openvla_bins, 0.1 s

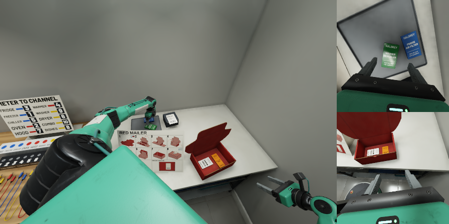R 490 356 611, -28 8 96, 92 -27 29, 70. L -157 72 1059, -10 71 69, 34 -63 70, 90. Base. Head 40 42. Camera 860, 0 -74 -68

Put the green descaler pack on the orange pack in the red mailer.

128 128 128 128 128 128 163 128 140 137 128 128 128 184 128 128 128 128 128
